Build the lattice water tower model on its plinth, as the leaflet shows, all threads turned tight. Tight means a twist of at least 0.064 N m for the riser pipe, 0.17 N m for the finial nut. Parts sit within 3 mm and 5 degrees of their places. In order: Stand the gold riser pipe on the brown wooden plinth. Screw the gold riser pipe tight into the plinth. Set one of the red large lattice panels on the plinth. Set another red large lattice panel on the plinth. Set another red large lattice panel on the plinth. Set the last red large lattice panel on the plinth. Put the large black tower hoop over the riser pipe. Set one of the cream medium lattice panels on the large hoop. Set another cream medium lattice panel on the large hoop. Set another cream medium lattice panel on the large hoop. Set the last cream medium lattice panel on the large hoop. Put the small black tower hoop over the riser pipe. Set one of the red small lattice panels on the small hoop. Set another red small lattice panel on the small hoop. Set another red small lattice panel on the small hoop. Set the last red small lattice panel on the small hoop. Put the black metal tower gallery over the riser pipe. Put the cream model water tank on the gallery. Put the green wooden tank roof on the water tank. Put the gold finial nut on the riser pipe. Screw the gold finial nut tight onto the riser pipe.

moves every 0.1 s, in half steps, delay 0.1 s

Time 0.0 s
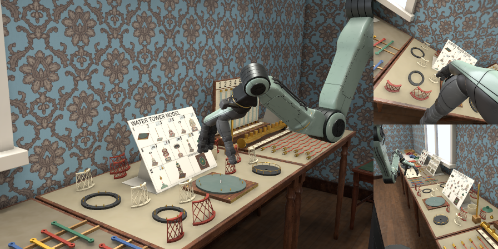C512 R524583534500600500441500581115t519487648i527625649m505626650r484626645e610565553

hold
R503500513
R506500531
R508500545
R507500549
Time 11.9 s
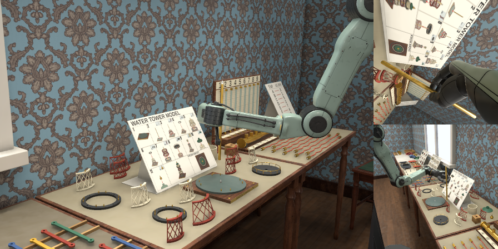C512 R537580650562517577422501563006t520544649i531569650m508568650r487552567e611567578

R495512419
R494512418
R496512422
R496512428
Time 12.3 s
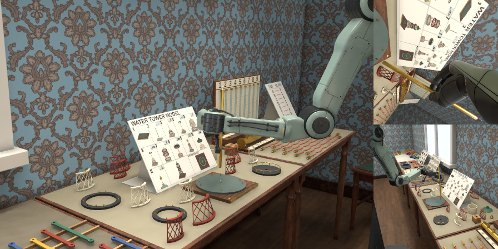C512 R536583631563517576423502563006t520543649i531569650m508568650r487552567e609567573

R496510441
R497510459
R498518480
R499522494
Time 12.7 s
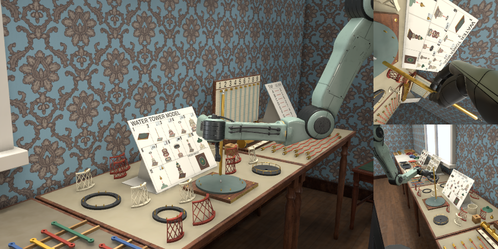C512 R535586618563517576423502564006t520543649i531569650m508568650r487552567e607566569

R500514500
hold
R502500501
hold
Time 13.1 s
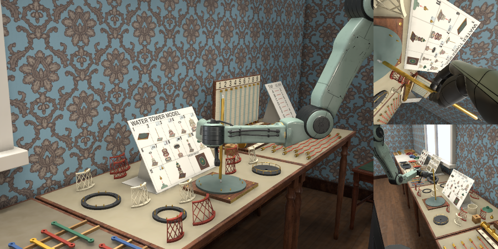C512 R535589618563517576423502564006t520543649i531569650m508568650r487552567e607566569

hold
R500498500497500500500
R500498503494500501500
R502498504493500499500
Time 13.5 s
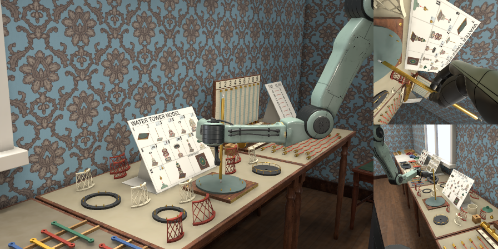C512 R535589618563518575423503564006t520543649i531569650m508568650r487552567e607566569

hold
R502498501497500500500
hold
hold
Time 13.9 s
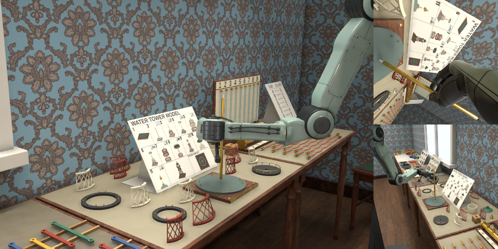C512 R535589618563521575423505564006t520543649i531569650m508568650r487552567e607566569

R501500498
R501500496
hold
R501498498
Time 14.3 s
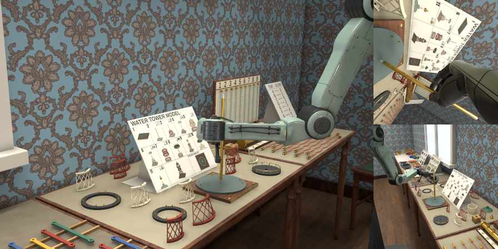C512 R535589618563521575423505564006t520543649i531569650m508568650r487552567e608566569

hold
hold
R500498503
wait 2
Rt500517494i498491497
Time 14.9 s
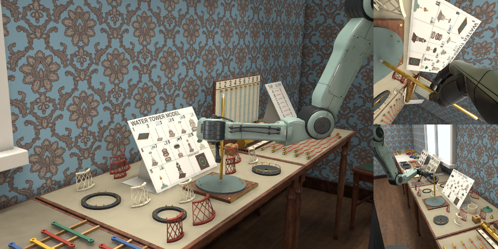C512 R535589618563521575423505564006t520543649i531569650m508568650r487552567e608566569

hold
hold
R500504500
R500508500
R500508500
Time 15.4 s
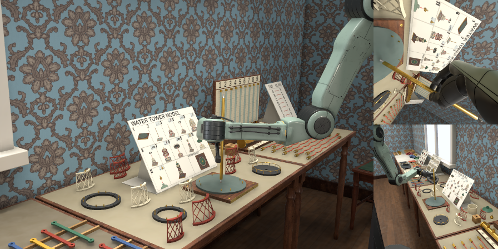C512 R535589618563521575423505564006t520543649i531569650m508567649r487552567e608566569

R500506500
hold
hold
hold
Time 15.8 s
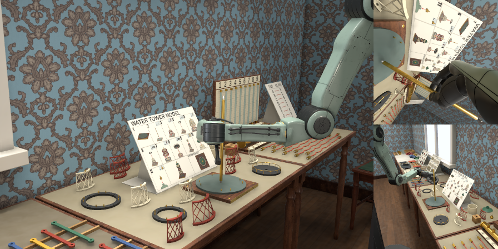C512 R535591618563521575423505564006t520543649i531569650m508567649r487552567e608566569

R500506500
R500510500
R500506500
hold
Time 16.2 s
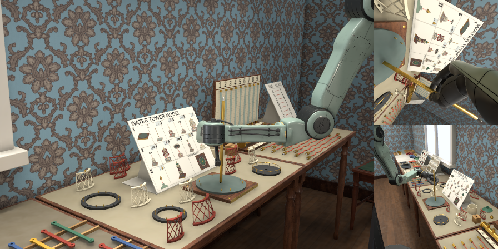C512 R535592618563521575423505564006t520543649i530569650m508567649r487552567e607566569

hold
Rt500509498i499496499m500495498
Rt501500500i500499500m500499500
Rt500499500i500501500m500501500
hold
Rt500500499i500501500m500501500
Rt500499500i500501500m500501500
Rt500495500i500505500m500505500r500500501
Rt500492500i500510500m500509500r500498506
Rt500490500i500511500m500511500r500497508
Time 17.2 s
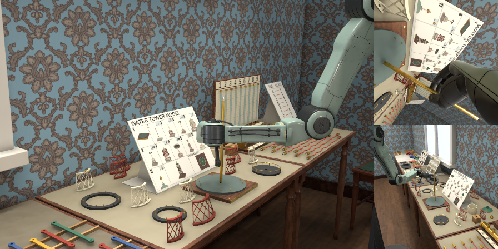C512 R535592618563521575423505564013t520539649i530572650m508571650r487552567e607566569

Rt500492500i500509500m500510500r500497508
Ri500504500r500499506
Ri500501500r500500504
hold
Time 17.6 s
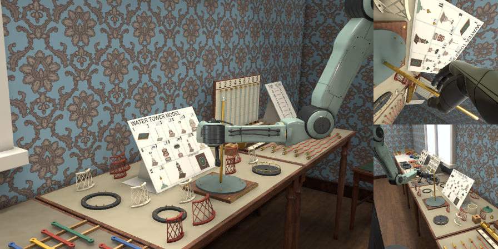C512 R535592618563521575423505564035t519529649i530584650m508583650r487548577e607566569

hold
Rr500500501
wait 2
R490496487
R479494475
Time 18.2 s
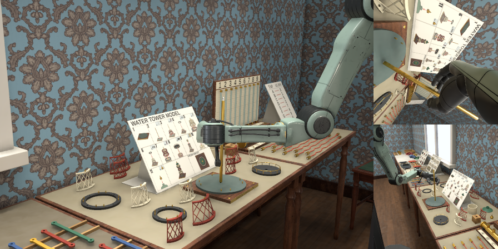C512 R535592618563521575423505564036t519529649i530584650m508584650r487548580e607566569

R474492469
R477492471
R485494483
hold
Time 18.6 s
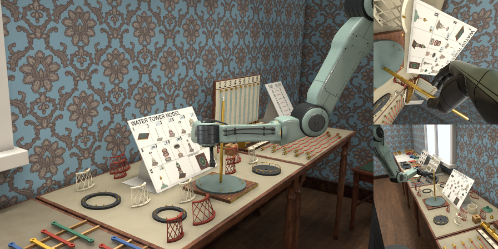C512 R530590611563521575423505564036t519529649i530584650m508584650r487548580e602563567

hold
hold
hold
Rt500495501i500506502m500495497
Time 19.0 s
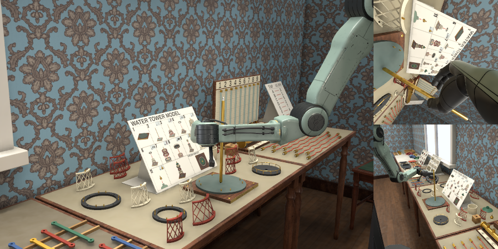C512 R530590611563521575423505564036t519529649i530584650m508584650r487548580e601563566

Rt500483502i497520503m499480484
Rt500471501i496532501m499472464
Rt500467498i492530497m500478454
Rt500475496i493520495m501490460
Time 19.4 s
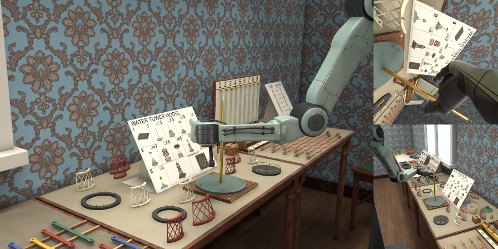C512 R530590611563521575423505564059t519506651i527611653m506558622r487548580e601563566

Rt500486497i494509497m501497482
Rm501498492
Rm500499496
Rm500500496
